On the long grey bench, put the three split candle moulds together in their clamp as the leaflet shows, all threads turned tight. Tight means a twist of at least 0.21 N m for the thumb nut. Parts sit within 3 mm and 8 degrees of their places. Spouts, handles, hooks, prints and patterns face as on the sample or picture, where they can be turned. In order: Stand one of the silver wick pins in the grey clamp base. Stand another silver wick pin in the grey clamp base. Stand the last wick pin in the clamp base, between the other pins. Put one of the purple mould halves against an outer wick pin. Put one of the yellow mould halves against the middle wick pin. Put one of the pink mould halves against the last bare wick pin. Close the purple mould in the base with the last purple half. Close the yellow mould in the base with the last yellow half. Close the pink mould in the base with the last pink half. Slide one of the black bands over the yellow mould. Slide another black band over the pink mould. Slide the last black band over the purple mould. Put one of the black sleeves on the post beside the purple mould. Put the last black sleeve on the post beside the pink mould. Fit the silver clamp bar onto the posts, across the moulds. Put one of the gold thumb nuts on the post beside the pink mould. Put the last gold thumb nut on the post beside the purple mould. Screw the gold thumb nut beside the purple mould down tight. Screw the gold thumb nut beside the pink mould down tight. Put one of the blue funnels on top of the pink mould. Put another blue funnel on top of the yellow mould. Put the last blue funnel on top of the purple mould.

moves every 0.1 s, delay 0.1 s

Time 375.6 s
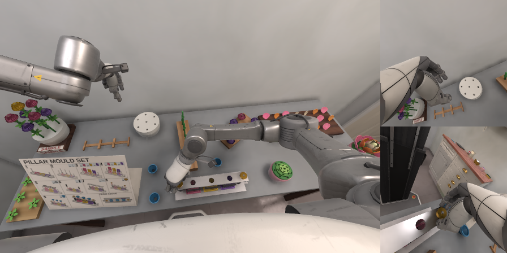C556 R489673296500600500429500430034t514525634i526575636m507575635r489543571e589611319 L435607361500600500528500404040t514477634i525421636m506421635r489457571e372517294 E494555

Rt501504500i500494500m500495500
R501499498500503500500t500503501i500494500m500495500
R501499499500506500500t500503501i500499500m500499500
R501499499500512500500t500506499i499497499m499497499
R501500499500520500500t502518494i498491497m499491496r500500497
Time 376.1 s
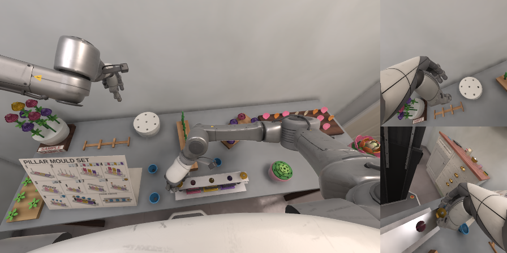C556 R490673296500600500424500435026t515529635i526570636m507571636r489543571e590612319 L435607361500600500528500404040t514477634i525421636m506421635r489457571e372517294 E494555

R501500499501535500500t503529489i498485495m499485493
R501499498501546500500t502522492i498488496m499488494r500500497e525528459
R500498499501545501500t502522492m499486494r500500497e519546437
R499498499501540501500t502525491i497489496m500485494r500500497e507554422
R499498500501536500500t502529489i497487495m500484493r500500497e492556407
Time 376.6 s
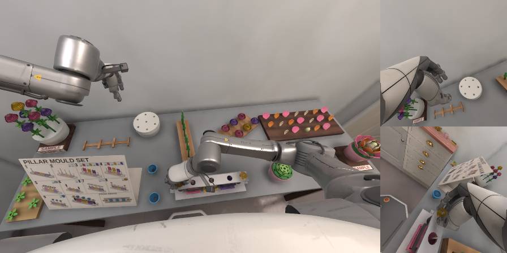C556 R489673295500600500400500496022t515531634i527567635m506571635r489543567e599623301 L435606361500600500528500404040t514477634i525421636m506421635r489457571e372516294 E494555

R500498501501524500500t502529489r500500497e488539429
R501499503501510500500t503529489i497487496m499480492r500501497
Rt502528489i497488496r500501497
Rt502528489m499478491
Rt501523492i497492497m499483493
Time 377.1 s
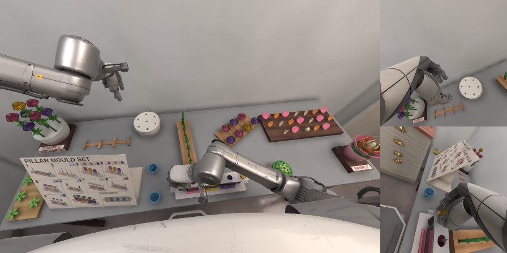C556 R490673295500600499403500524018t516533633i527564634m507571636r489544562e598639275 L435606361500600500528500404040t514477634i525421636m506421635r489457571e373517296 E494555

Rt500509498i499497499m500493498e497502497
Rt500499500i499500500m499500500r500500501e495504494
Ri500501500m500501500
hold
Rt500500499i499499499m500501499
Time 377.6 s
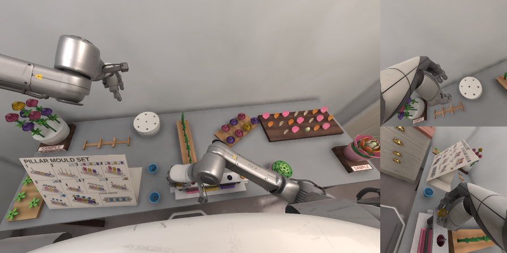C556 R490673296500600500403500525024t515530634i527568635m507573636r489544563e596640273 L435606361500600500528500404040t514477634i525421636m506421635r489457571e372516295 E494555

Rt500499500i499500499m500503500
Rt499495500i499506499m500506500r500499502
Rt498491500i500512499m500509500r500499505
Rt498487500i500517500m500510500r500499506
Rt498488501i499514501m500511500r500500505
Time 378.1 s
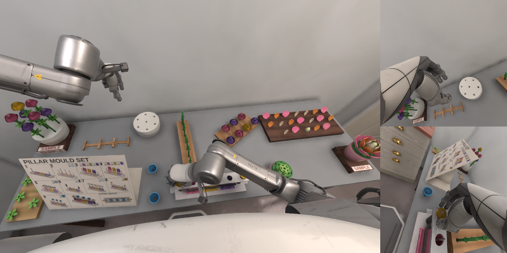C556 R490673296500600500403500525039t514523634i527577634m507580636r489543566e596640272 L435606361500600500528500404040t514477634i525421636m506421635r489457571e372516295 E494555

Rm500507500r500500504
Rm500503499
hold
Rm500499500
Re497502496
Re495504492
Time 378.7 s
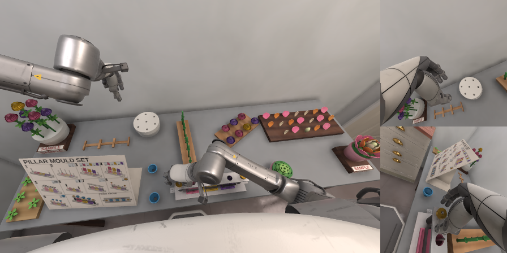C556 R490673296500600500403500524059t512513635i526588635m507588635r489543571e596640272 L435606361500600500528500404040t514477634i525421636m506421635r489457571e372516295 E494555

Re495504491
R500498499e495504491
R500493499
R500488499
R498482498500494499500
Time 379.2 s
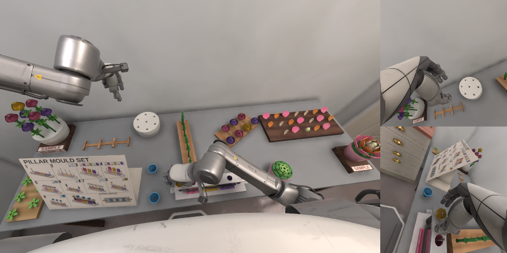C556 R489672296500600500403500524058t512513635i526588635m507588635r489543571e594642268 L435606361500600500528500404040t514477634i525421636m506421635r489457571e372516295 E494555

R493479496500487500500
R488484495500480500500
R485491494500474500500
R483496493500471500500e483488542
R483499492499470500500
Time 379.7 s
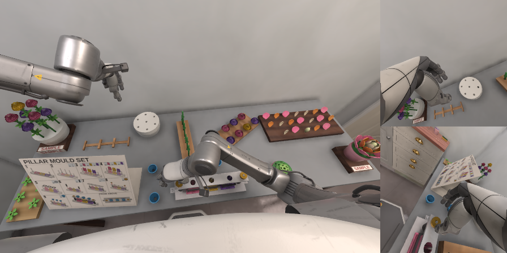C556 R485664294500600501400500497058t512513635i526588635m507588635r489543571e589640281 L435606361500600500528500404040t514477634i525421636m506421635r489457571e372516295 E494555

R483501493499471500500
R483503493500471500500
R483505493500470500500
R483506492499470500500
R483508493499471500500
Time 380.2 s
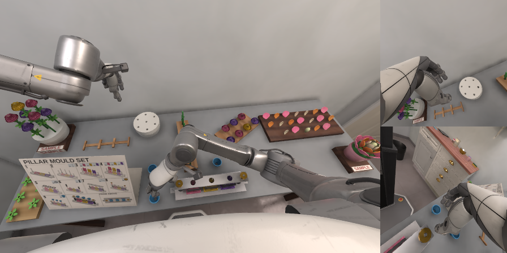C556 R475665290500600501417501444058t512513635i526588635m507588635r489543571e576634299 L435606361500600500528500404040t514477634i525421636m506421635r489457571e372516295 E494555

R484510493500471500500
R484513493500471500500
R484516492500471500500
R484522493500473500500
R486527494500475500500
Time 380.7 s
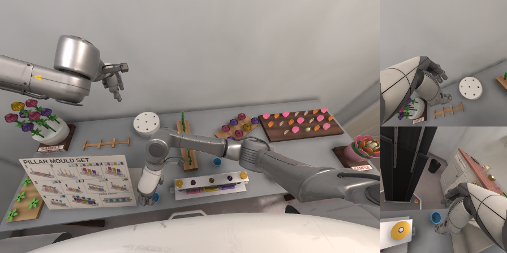C556 R466672287501600500458501409058t512513635i526588635m507588635r489543571e556629308 L435606361500600500528500404040t514477634i525421636m506421635r489457571e372516294 E494555

R491526495500483501500
R496521497500491501500
R500512498
hold
hold
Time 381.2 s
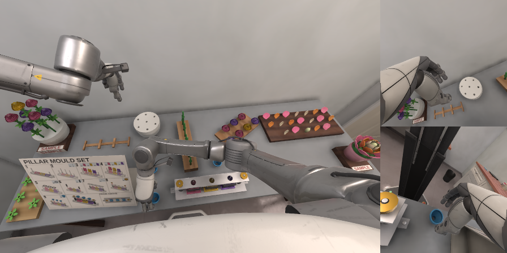C556 R461684285500600500485500401058t512513635i526588635m507588635r489543571e545628307 L435606361500600500528500404040t514477634i525421636m506421635r489457571e373516295 E494555

R501499500
hold
hold
R501508499
R501517499
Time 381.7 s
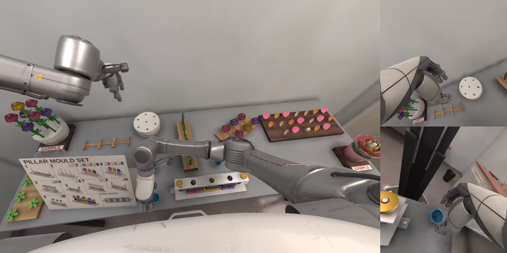C556 R461684285500600500484500401058t512513635i526588635m507588635r489543571e545628307 L435606361500600500528500404040t514477634i525421636m506421635r489457571e373516295 E494555

R501519499
R501516499
R501510499
hold
hold
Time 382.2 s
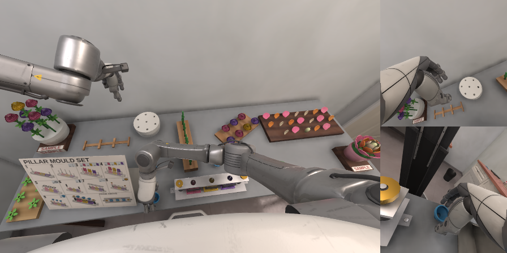C556 R461693285500600500484500401058t512513635i526588635m507588635r489543571e544630305 L435606361500600500528500404040t514477634i525421636m506421635r489457571e373516295 E494555

hold
Rt500503500i500496500m500496500
Rt501504500i500495500m500495500
Rt501505500i500495500m500495500
Rt501504500i500495500m500495500
Rt501504500i500495500m500495500
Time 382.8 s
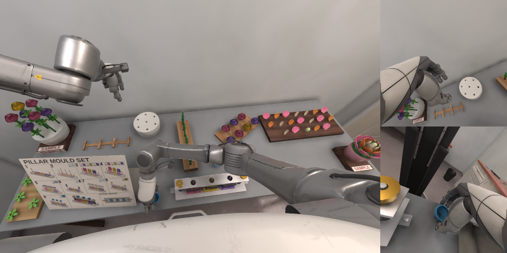C556 R461693285500600500484500401050t513517635i526583636m507583635r489543571e544630305 L435606361500600500528500404040t514477634i525421636m506421635r489457571e373516295 E494555

Rt501505500i500495500m500495500
Rt501505500i500495500m500495500
Rt500501500i500495500m500495500
Rt500503499i500499499m500499499
Rt501508498i499498499m500498499r500500499
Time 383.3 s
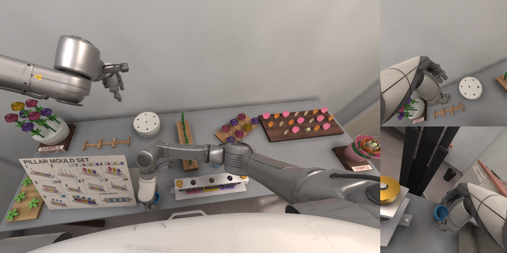C556 R461693285500600500484500401041t514520635i526577636m507577636r489543571e544630305 L435606361500600500528500404040t514477634i525421636m506421635r489457571e373516295 E494555

Rt501514497i499497499m500497498r500500497
Rt501513498i499494500m500495499
Rt501511498i499493499r500500497
Rt500511499r500500497
Rt500511498r500500497
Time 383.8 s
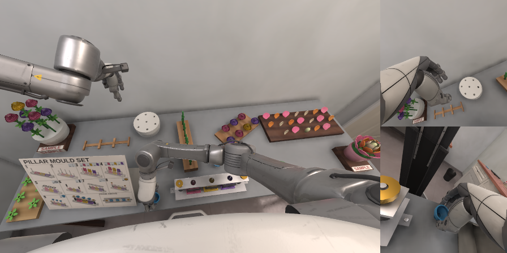C556 R461693285500600500484500401039t514523634i526578636m507577635r489543568e544630305 L435606361500600500528500404040t514477634i525421636m506421635r489457571e373516295 E494555

Rt500511498m500495498r500500497
Rt500512498r500501497
Rt500512498r500501497
R501495499t500512498r500501497
R501487499t500512498
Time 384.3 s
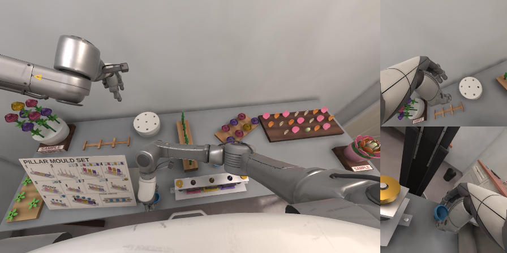C556 R461693285500600500484500401039t514522634i526577635m507577635r489544563e544630305 L435606361500600500528500404040t514477634i525421636m506421635r489457571e373516295 E494555

R504477500500496500500t500512498r500501498
R508466502500491500500t500512498e499490512
R513461503500484500500t500512498r499502499
R517462503500477500500t500512498
R519468504500473499500t500512498e491475525
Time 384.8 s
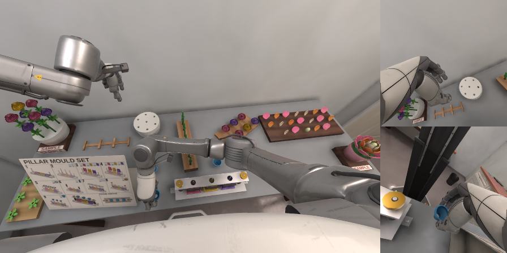C556 R464679286499600500497500400039t514522634i526577635m507577635r489546560e545626310 L435606361500600500528500404040t514477634i525421636m506421635r489457571e373516295 E494555

R520473505500472499500t500512498e490468530
R521476505500471499500t500512498e490462532
R522479505499471499500t500512498e489458531
R521481505499472499500t500512498e488457528
R521483505500472499500t500512498e488460523
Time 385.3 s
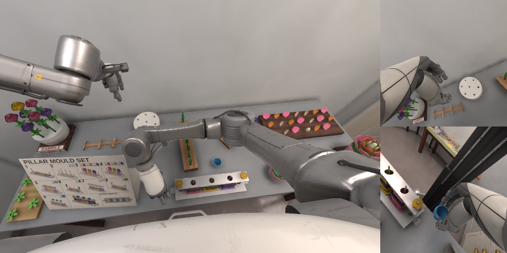C556 R475665289499600501547501412039t514522634i526577635m507577635r488547560e541609325 L435606361500600500528500404040t514477634i525421636m506421635r489457571e373516294 E494555

R521485505500472499500t500512498e488462519
R521486505500472499500t500512498e488462517
R521486505499472499500t500511498e489462515
R522488505499471499500t500511498e487462512
R522489505500471499500t500512498m500496499e490468509
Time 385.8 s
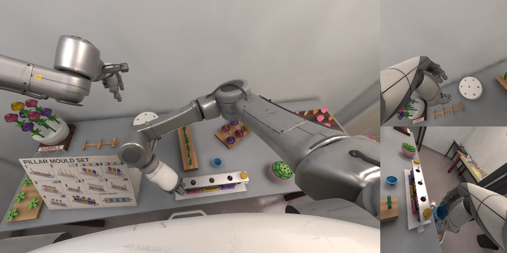C556 R485657292499600500585501447039t514522634i526577635m507577635r488547560e535588335 L435606361500600500528500404040t514477634i525421636m506421635r489457571e373516294 E494555

R521490504500472499500t500512498
R521491504500472499500t500512498
R521494505500472500500t499511498e492472505
R521496505500472500500t499511498e489468504
R521498504500472499500t499511498e492475503
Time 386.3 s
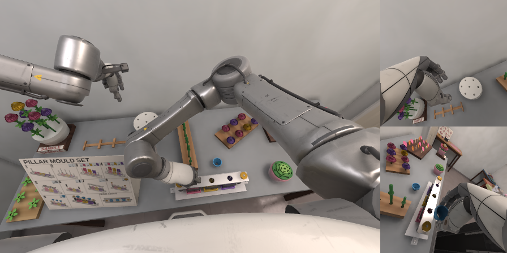C556 R496653295499600500600501497039t514522634i526577635m507577635r488547560e531573339 L435606361500600500528500404040t514477634i525421636m506421635r489457571e373516294 E494555

R518505503500476499500t499511498i500494499
R514515503500482499500t499511498
R509521501500489500500t499511498
R504520500t499511498
R502514500t499511498
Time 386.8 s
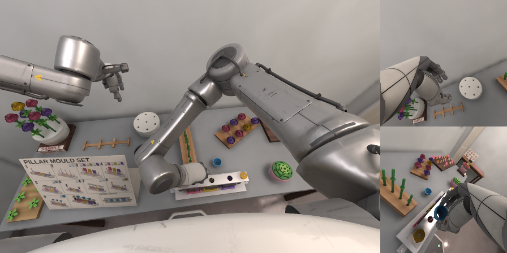C556 R504658297500600500594500535039t514522634i526577636m507577635r488547560e528569339 L435606361500600500528500404040t514477634i525421636m506421635r489457571e373516295 E494555

R501506499t499511498
Rt499511498
Rt499511498
Rt499511498
R501502500500500499500t499511498
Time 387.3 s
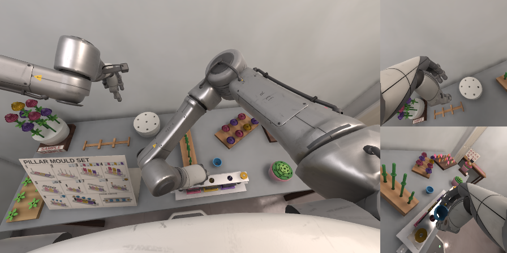C556 R504662297500600500593500536039t514522634i526577636m507577635r488547560e528571339 L435606361500600500528500404040t514477634i525421636m506421635r489457571e373516294 E494555

R501506500t499511498
R501509500500500499500t499511498
R501509500499500499500t499511498
R501508500t499511498
R501508499t499511498
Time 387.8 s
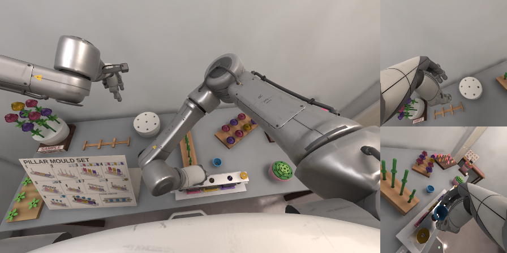C556 R504666297502600499593498535039t514522634i526577636m507577635r488547560e527574338 L435606361500600500528500404040t514477634i525421636m506421635r489457571e373516294 E494555

R501507499t499511498
R501507499t499511498
R501505499t499511498
Rt499511498
Rt499511498
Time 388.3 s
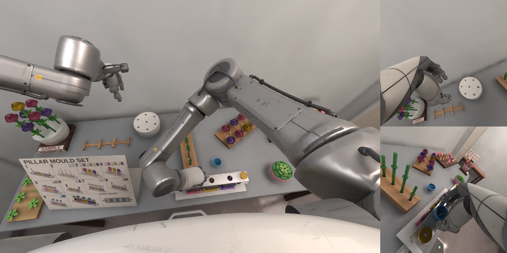C556 R504670297502600499593498536039t514522634i526577636m507577635r488547560e527576337 L435606361500600500528500404040t514477634i525421636m506421635r489457571e373516294 E494555

Rt499511498
Rt499511498
R501501499t499511498
R501503499t499511498
R501504499t499511498
Rt499511498
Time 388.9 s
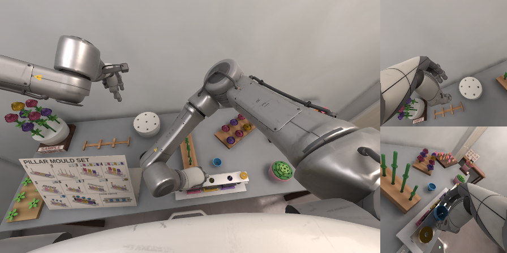C556 R504671297502600499593498536039t514522634i526577636m507577635r488547560e527577337 L435606361500600500528500404040t514477634i525421636m506421635r489457571e373516294 E494555

Rt499511498
Rt499511498
Rt499511498
Rt500506499i499497499m500498499
Rt500499500i500499500m500499500
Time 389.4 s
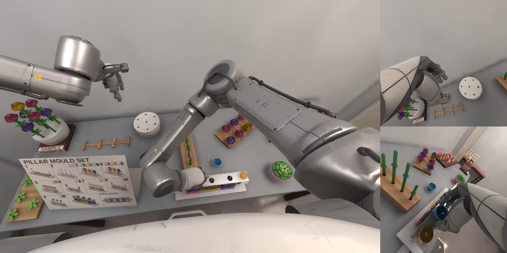C556 R504671297502600499593498536039t514522634i526577636m507577635r488547560e527577337 L435606361500600500528500404040t514477634i525421636m506421635r489457571e373516294 E494555

Ri500501500m500501500
hold
Rt500499500i500501500m500501500
Ri500501500m500502500
Rt499495500i500505500m500505500
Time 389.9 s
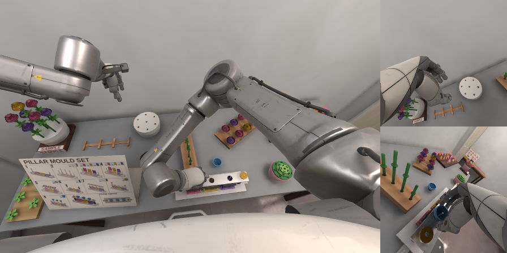C556 R504671297502600499593499536043t514520634i527579636m507578635r488547560e527577337 L435606361500600500528500404040t514477634i525421636m506421635r489457571e373516294 E494555

Rt499493500i500509500m500509500r500498505
Rt499495500i499508500r500499505
Rr501499506
Rr501499506
hold
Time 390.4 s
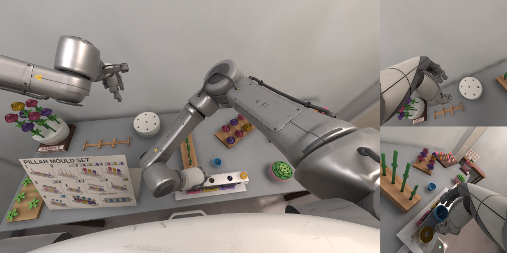C556 R504671297502600499593499536058t513514634i526588636m507587635r489545566e527577337 L435606361500600500528500404040t514477634i525421636m506421635r489457571e373516294 E494555

Rr500499504
Rr500499502
R502496499
R502490499
R499483500500498500500
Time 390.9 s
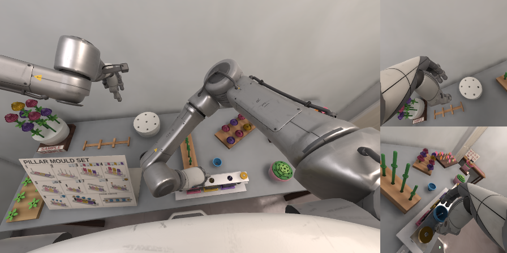C556 R504670297502600499593499536058t513514634i526588636m507588635r489543571e527577337 L435606361500600500528500404040t514477634i525421636m506421635r489457571e373516294 E494555

R496475501500495500500
R490477504500488500500
R482488507500479500500
R476499509501473500500
R474504510501472500500
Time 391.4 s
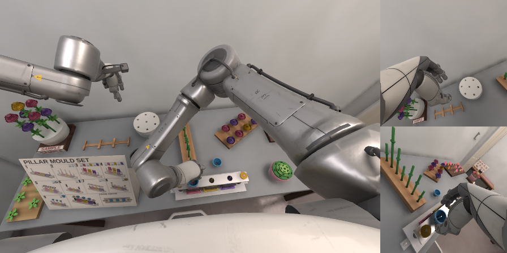C556 R498661300502600499583499556058t513514634i526588636m507588635r489543571e522568337 L435606361500600500528500404040t514477634i525421636m506421635r489457571e372516294 E494555

R474507510500472500500
R474509510500471501500e493503496
R475510510500471501500e505514500
R476511510500472501500e505510501
R475512511500471501500e505508501
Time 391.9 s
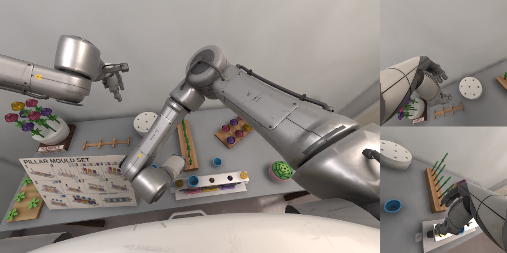C556 R484666306502600500542499591058t513514634i526588636m507588635r489543571e515567334 L435606361500600500528500404040t514477634i525421636m506421635r489457571e373516295 E494555

R474513510500471501500e502504500
R474514510500471502500e504503501
R474514510500471502500e506503502
R475515510500471501500e505500503
R475515511500472501500e499495501
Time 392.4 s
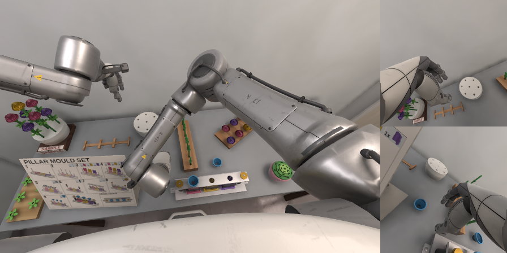C556 R469674312502600501489500599058t513514634i526588636m507588635r489543571e516569334 L435607361500600500528500404040t514477634i525421636m506421635r489457571e373516295 E494555

R475516511499472501500e498495500
R476516510499473501500e506504502
R481515507500478502500e511511503
R487513505500485502500e508510502
R494509503499491501500
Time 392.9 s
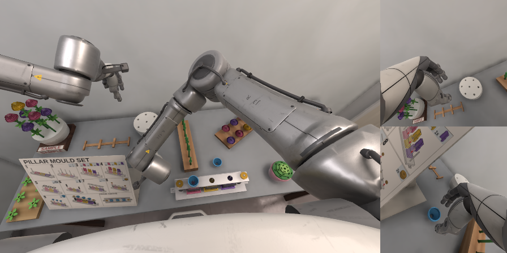C556 R456682317501600501446500584058t513514634i526588636m507588635r489543571e517570334 L435606361500600500528500404040t514477634i525421636m506421635r489457571e373516294 E494555

R498504501
hold
hold
R500508499500500501500
R499517499e507522497
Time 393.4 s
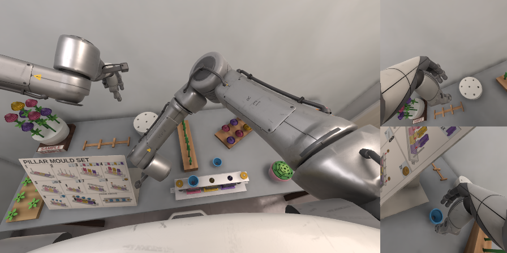C556 R455684318500600500441500581058t513514634i526588636m507588635r489543571e517571334 L435606361500600500528500404040t514477634i525421636m506421635r489457571e373516294 E494555

R500520498e512529497
R502517499e509523497
R502510499
hold
hold
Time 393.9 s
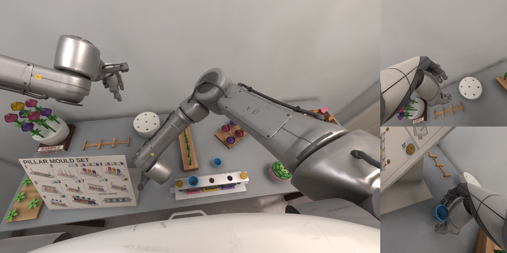C556 R455693318500600500441500581058t513514634i526588636m507588635r489543571e520581333 L435606360500600500528500404040t514477634i525421636m506421635r489457571e373516294 E494555

hold
Rt500502500i500498500m500498500
Rt501505500i500495500m500495500
hold
Rt501505500i500495500m500495500
Rt501504500i500495500m500495500
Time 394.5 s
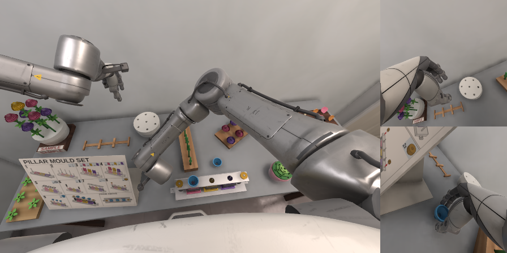C556 R455693318500600500441500581050t513518634i526584636m507584635r489543571e521581333 L435606361500600500528500404040t514477634i525421636m506421635r489457571e373516294 E494555

Rt501504500i500494500m500495500
Rt501504500i500494500m500495500
Rt500499500i500494500m500495500
Rt500503500i500498500m500499500
Rt501509499i500498499m500499499r500500498
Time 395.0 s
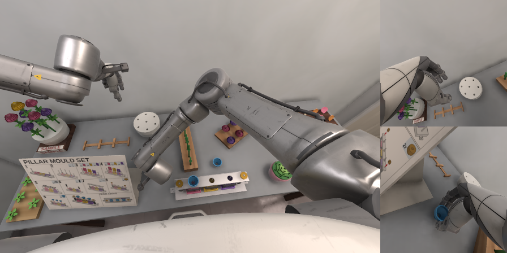C556 R455693318500600500441500581042t514520634i526577636m507578635r489543571e521581333 L435606361500600500528500404040t514477634i525421636m506421635r489457571e373516294 E494555

Rt501515498i499497499m500498499r500500497
Rt501513498i499495499m500496499r500500497
Rt501512498i499492499m500493499r500500497
Rt501512497m500493498r500500497
Rt501512498r500500497
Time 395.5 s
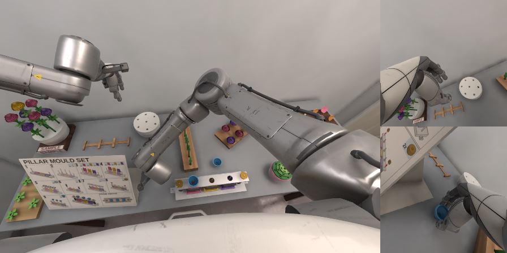C556 R455693318500600500441500581040t514523634i526578636m507578635r489543568e521581333 L435606361500600500528500404040t514477634i525421636m506421635r489457571e373516294 E494555

Rt501512498r500500497
Rt501512498r500501497
Rt501513498r500501497
R501498499t501513498
R501491499t501513498r500501498
